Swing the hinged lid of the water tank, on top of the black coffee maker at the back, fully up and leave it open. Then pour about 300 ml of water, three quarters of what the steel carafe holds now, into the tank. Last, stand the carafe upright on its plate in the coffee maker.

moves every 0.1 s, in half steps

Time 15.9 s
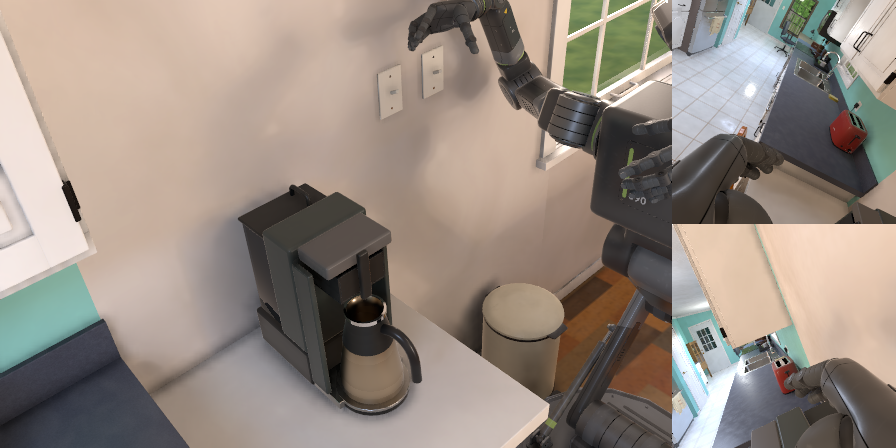C536 R538627563490539408405469498096t515488623i521606624m504606625r487607622l472604602e594687630 L589627447420543542543493590096t515512623i521394624m504394625r487393622l472396602e672639388

R499498496 L499500496
R499502496 L499504496e493508498
R499514496e506514501 L498516494e478526494
R498532494e509528498 L498534494e467546493
R495546494502500499500e510542497 L496548495502500499500e464560490
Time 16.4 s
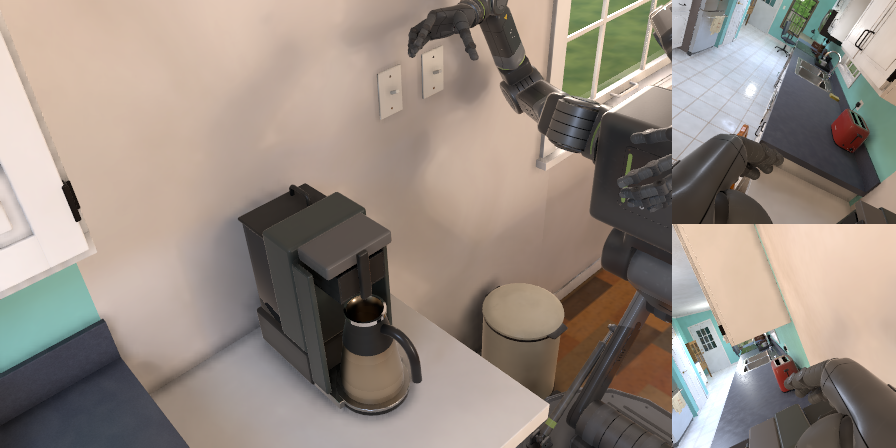C536 R538632562490539408405470498096t515488623i521606624m504606625r487607622l472604602e595689630 L588632447420543542543493590096t515512623i521394624m504394625r487393622l472396602e669644387

R496554495e508550494 L496556495e465564491
R498550497e505552494 L496552495e471560492
R499548496e502552493 L499550496e472556494
R499546496e497552492 L499548496e472552494
R499540496e497546492 L499540496e475544494
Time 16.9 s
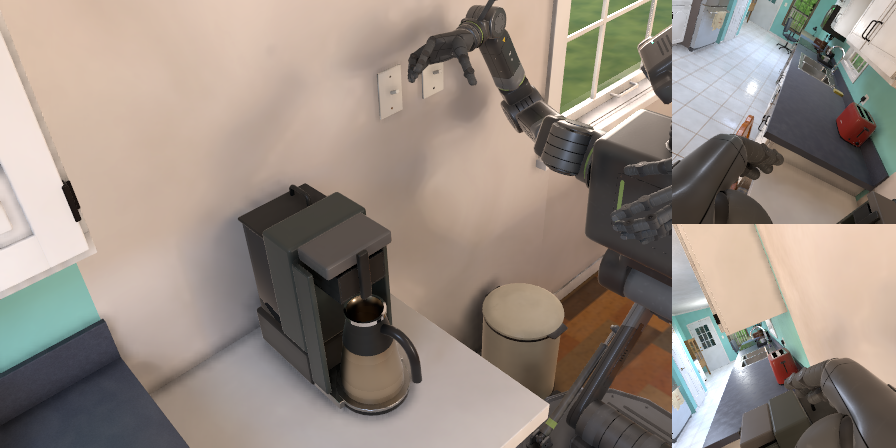C536 R537645562490539408405470497096t515488623i521606624m504606625r487607622l472604602e596702628 L588645447420543542543492590096t515512623i521394624m504394625r487393622l472396602e661659385

R499534496e498538494 L499534498e479536496
R500538497e497542492 L500538497e479540496
R502542499e493550491 L500544497e474546495
R503536498e487550490 L502536499e469542496
R503520498e487536493 L503522500e472528499
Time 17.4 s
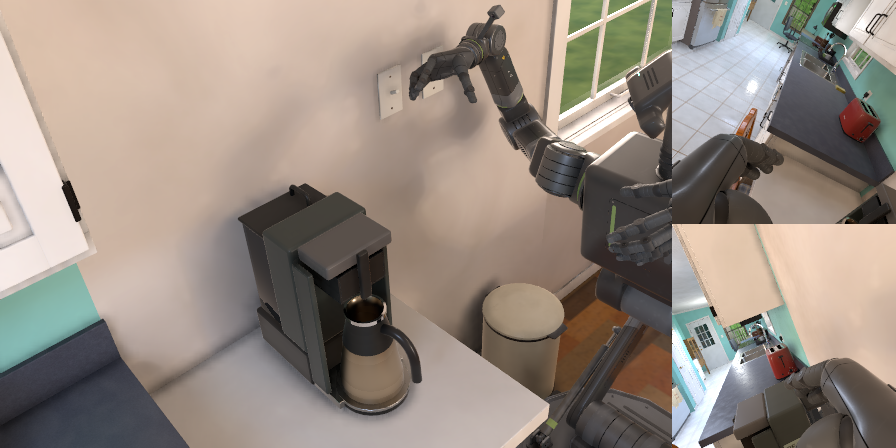C536 R537655562490539409405470498096t515488623i521606624m504606625r487607622l472604602e594714626 L588655447420544542543492590096t515512623i521394624m504394625r487393622l472396602e655669383

R503506500e489518496 L504504499e486510501
R503498500498500501500e497506500 Le497500500
hold
hold
L499504496500500500500
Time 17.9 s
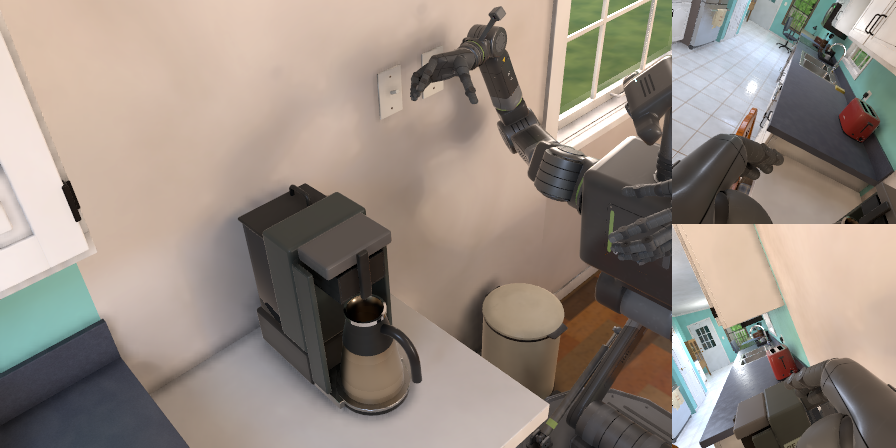C536 R538655563490538408405469498096t515488623i521606624m504606625r487607622l472604602e593716626 L589655447420543542543492590096t515512623i521394624m504394625r487393622l472396602e653671384

Rt500501501i500499501m500498500r500498500l500499501
R497500492499500496500t500507501i500493501m500493500r500493500l500495503
R494502489498500491500t500511501i500488501m500488500r500488500l500492504
R492506483495498481500t500515501i500486501m500488500r500488500l500492504
R490512477494498472500t500513500i500488500m500488500r500488500l501492504
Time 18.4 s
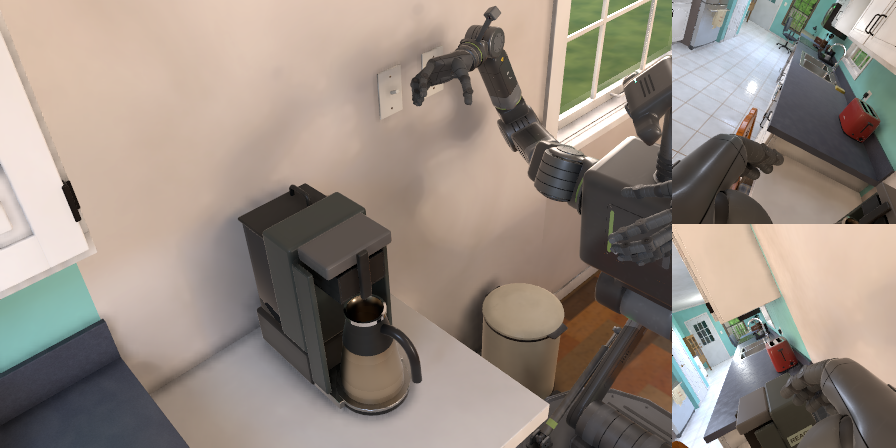C536 R537656561494537407402478498077t515501624i521592626m504594625r488594622l472596606e593715626 L589655447420543542543492590096t515512623i521394624m504394625r487393622l472396602e653671384

R486514473490498465500t500512500i500489500m500488500r500488500l501493503
R485516471489498463500t500512500i500489500m500488500r500488500l501490502
R484516469489498460500t500507500i500496500m500494500r500495500l500489501
R486516468489498460500t500505500i500495500m500495500r500495500l500496500
R486516468489498460500t500506500i500496500m500498500l499496500
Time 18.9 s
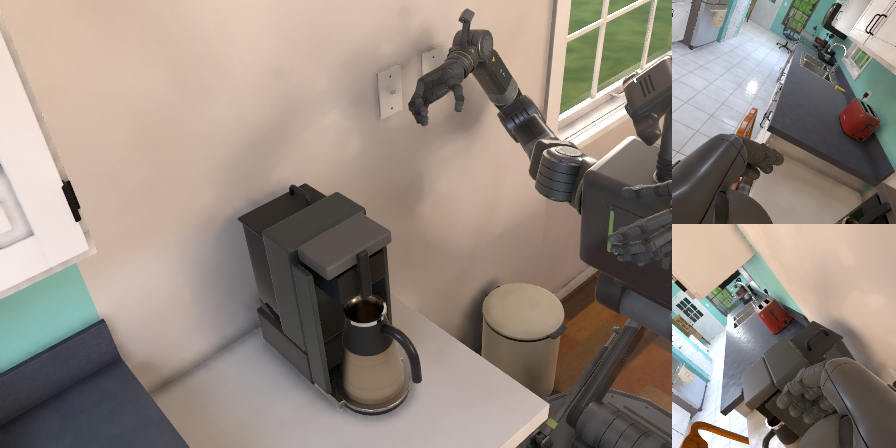C536 R534659555505530405400508497053t515513624i521581626m504582625r488582622l473583609e594708627 L589655447420543542543492590096t515512623i521394624m504394625r487393622l472396602e653671384

R484516469488498461500t500499500i500499500m500499500r500499500l500499500
R482516471488500461500t500506499i500496499m500497499r500499500l500498500
R481516469486502463500t500499500i500501500m500498500
R481518469486504463500t500499500m500499500
R481518469486504463500i500502500
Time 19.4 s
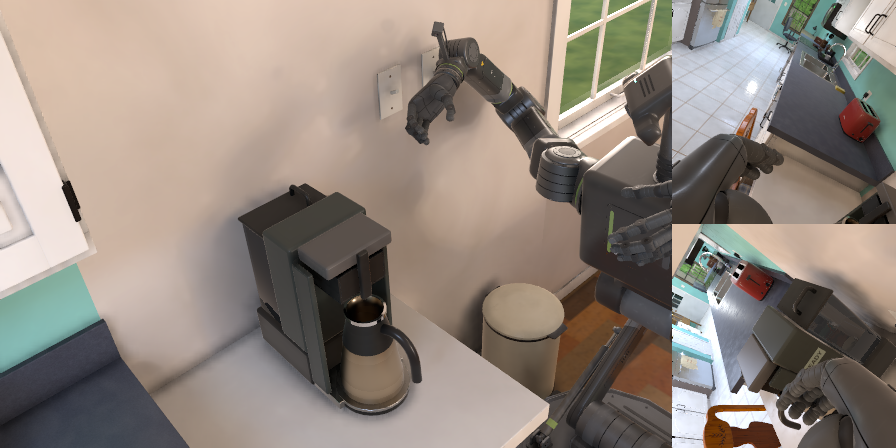C536 R530664547513514402410542494048t515516624i521579626m504579625r488580622l473582609e593703627 L589655447420543542543492590096t515512623i521394624m504394625r487393622l472396602e653671384

R481518469486504463500
R481518469485504461500
R481518472483504462500
R481516472485504464500
R479516473485506464500
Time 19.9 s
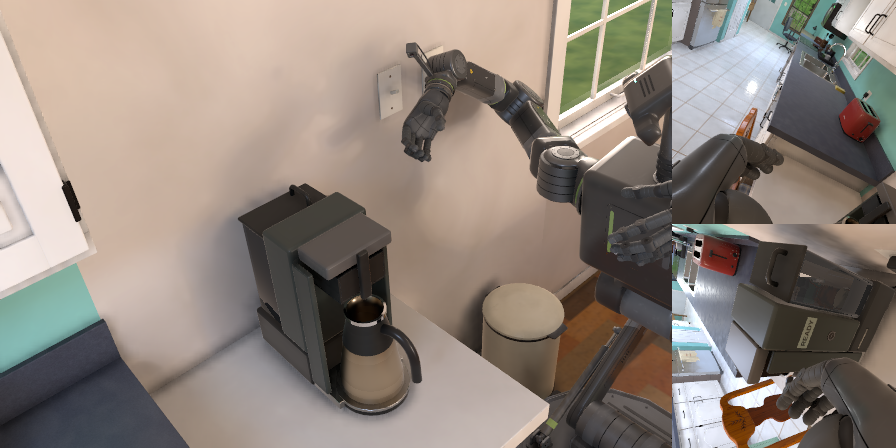C536 R526667541512498401426566490049t515515624i521579625m504579625r488580622l473582609e591699627 L589655447420543542543492590096t515512623i521394624m504394625r487393622l472396602e653671384

R478516474483508465500
R479516476480510465500
R480514477480510465500
R478514479482510466500
R477514477482510466500
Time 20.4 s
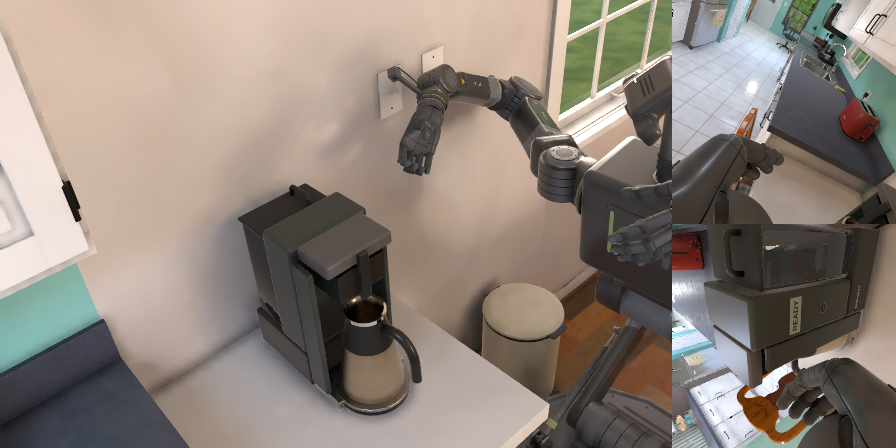C536 R519671535499479402450585482049t515515624i521579625m504579625r488580622l473582609e590695627 L589655447420543542543492590096t515512623i521394624m504394625r487393622l472396602e653671384

R478514479482510466500
R478514479482510466500
R479512483482512466500
R479510486480514467500
R479508493478516469500
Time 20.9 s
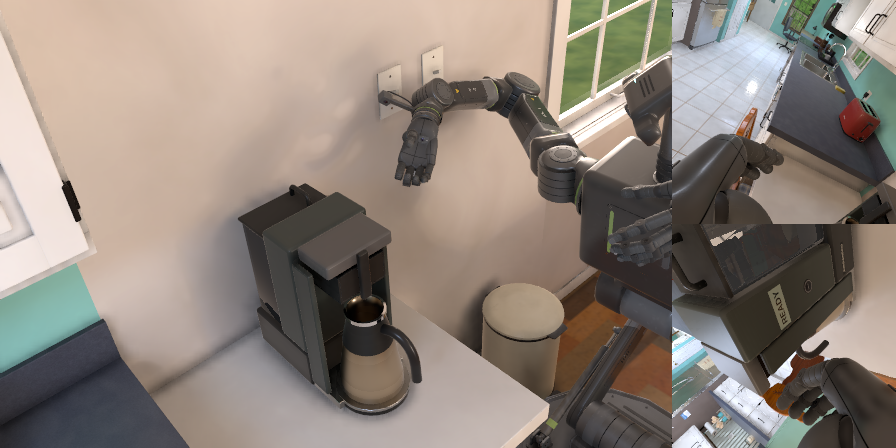C536 R513674532481465408474592470049t515515624i521579625m504579625r488580622l473582609e589692627 L589655447420543542543492590096t515512623i521394624m504394625r487393622l472396602e653671384

R480506497477516470500
R481504502476516473500
R481504502476516473500
R487502500484512479500
hold
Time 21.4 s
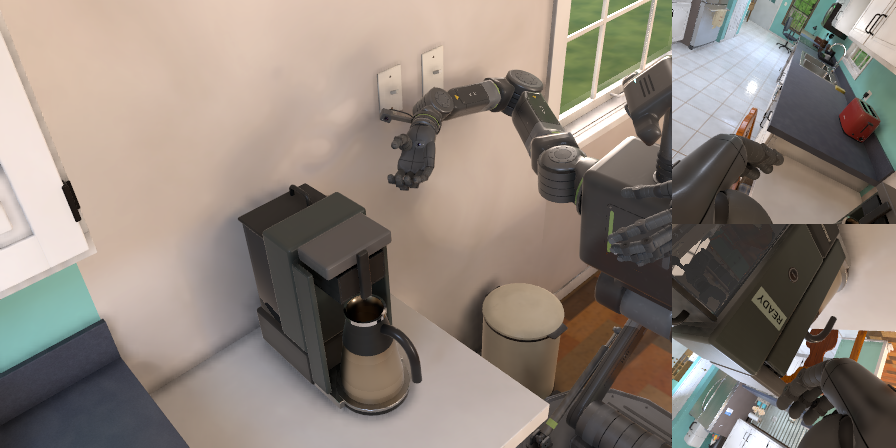C536 R508675533462456419489590457049t515515624i521579625m504579625r488580622l473582609e591691627 L589655447420543542543492590096t515512623i521394624m504394625r487393622l472396602e653671384

hold
hold
hold
R499498496
hold
R501498494
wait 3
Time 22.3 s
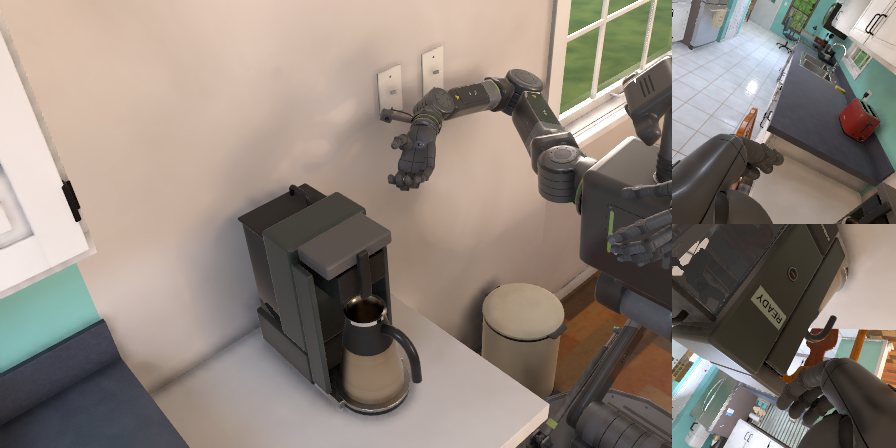C536 R509674532462456418489590457049t515515624i521579625m504579625r488580622l473582609e591690627 L589655447420543542543492590096t515512623i521394624m504394625r487393622l472396602e653671384

R492500499491508489500
R484502499483514478500
R480502500475518471500
R480500500475518471500
R478500504476518473500
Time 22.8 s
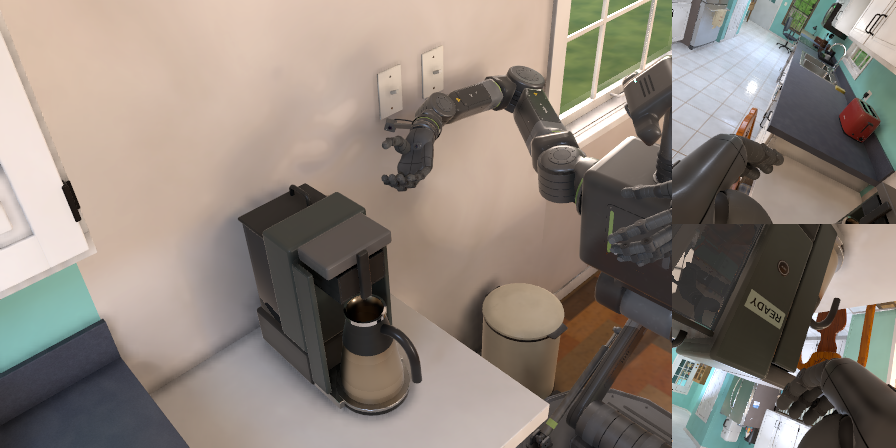C536 R504675533446453430499584445049t515515624i521579625m504579625r488580622l473582609e592688627 L589655447420543542543492590096t515512623i521394624m504394625r487393622l472396602e653671384

R478498507475518474500
R479496512473518475500
R478494514473520475500
R477492516474520477500
R477490516474520477500
